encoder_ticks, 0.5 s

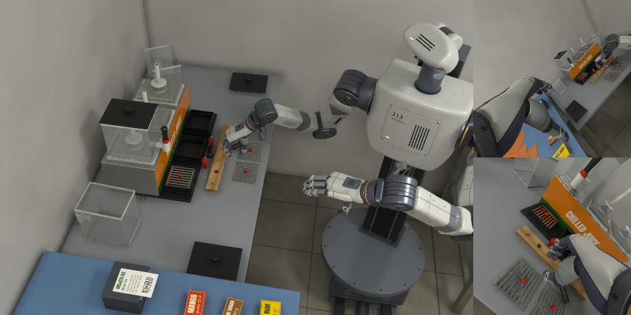R joints -21 16 54 131 17 -92 20, 263 -559 99, 0 -2 -100, 56 -83 1, 30, tips 14 25 125, 24 69 125, 7 69 126, -10 40 66, -21 39 60. L joints 85 7 -42 69 97 -82 -30, 573 -88 458, 0 -36 -93, 0 93 -36, 96, tips 15 12 123, 21 -106 124, 4 -106 125, -13 -107 122, -28 -104 102. Torso joints 620. Base. Camera 1433 153 1527, -59 -35 -73, -52 85 1
1812,2232,2663,3544,2240,1002,2281,30,14,25,125,24,69,125,7,69,126,-10,40,66,-21,39,60,3009,2131,1571,2829,3149,1118,1701,96,15,12,123,21,-106,124,4,-106,125,-13,-107,122,-28,-104,102,620,0,0,2048

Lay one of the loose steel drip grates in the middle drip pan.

1702,2204,2583,3572,2234,1092,2363,30,15,24,124,24,70,126,7,69,126,-10,40,66,-21,39,60,3008,2132,1570,2830,3148,1119,1700,96,15,12,123,21,-106,124,4,-106,125,-13,-107,122,-28,-104,102,621,0,0,2048
